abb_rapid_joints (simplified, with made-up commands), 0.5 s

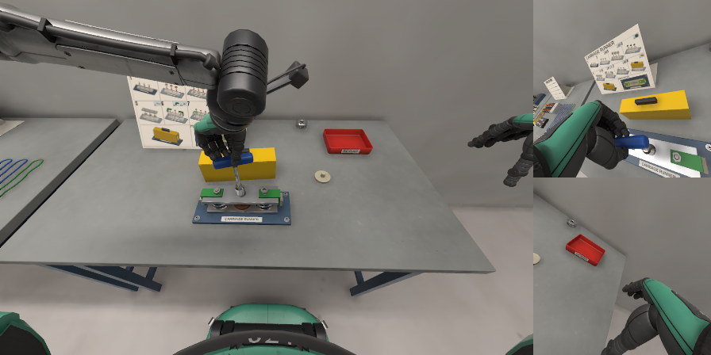R joints -5 62 41 116 64 -88 13, 428 -479 1020, 0 0 -100, 99 -15 0, 96, tips 15 -12 123, 21 106 124, 4 106 125, -13 107 122, -28 104 102. L joints 124 32 -104 122 78 -100 125, 433 84 1022, 1 0 -100, -78 -63 -1, 14, tips 5 -26 124, 20 -52 124, 4 -58 125, -11 -65 123, -28 -53 109. Torso joints 241. Base. Camera 139 2 1289, 65 2 -76, 2 -100 0
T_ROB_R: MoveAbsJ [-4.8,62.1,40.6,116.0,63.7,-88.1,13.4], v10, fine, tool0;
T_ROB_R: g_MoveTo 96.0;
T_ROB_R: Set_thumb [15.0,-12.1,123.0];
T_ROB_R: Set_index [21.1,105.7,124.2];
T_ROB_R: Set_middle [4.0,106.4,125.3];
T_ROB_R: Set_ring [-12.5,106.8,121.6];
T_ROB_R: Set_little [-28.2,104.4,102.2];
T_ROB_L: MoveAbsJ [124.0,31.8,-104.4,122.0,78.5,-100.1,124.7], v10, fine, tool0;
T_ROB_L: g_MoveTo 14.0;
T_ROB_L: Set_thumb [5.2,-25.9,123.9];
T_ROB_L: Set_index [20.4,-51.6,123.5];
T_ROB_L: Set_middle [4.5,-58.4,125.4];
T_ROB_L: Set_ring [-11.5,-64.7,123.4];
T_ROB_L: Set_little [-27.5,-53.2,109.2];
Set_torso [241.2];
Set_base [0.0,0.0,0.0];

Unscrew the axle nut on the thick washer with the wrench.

T_ROB_R: MoveAbsJ [-4.7,62.2,40.8,116.0,63.9,-88.3,13.3], v10, fine, tool0;
T_ROB_R: Set_thumb [14.9,-12.0,123.1];
T_ROB_R: Set_index [21.1,105.6,124.2];
T_ROB_R: Set_middle [3.9,106.3,125.3];
T_ROB_R: Set_ring [-12.6,106.7,121.6];
T_ROB_R: Set_little [-28.2,104.3,102.2];
T_ROB_L: MoveAbsJ [126.2,27.7,-106.6,118.2,84.4,-102.6,133.8], v40, fine, tool0;
T_ROB_L: g_MoveTo 0.4;
T_ROB_L: Set_thumb [19.7,-57.5,113.4];
T_ROB_L: Set_index [20.1,-40.9,118.8];
T_ROB_L: Set_middle [4.7,-49.2,121.1];
T_ROB_L: Set_ring [-12.7,-55.5,119.9];
T_ROB_L: Set_little [-27.7,-53.9,109.2];
Set_torso [240.3];
Set_base [-0.1,-0.1,0.0];
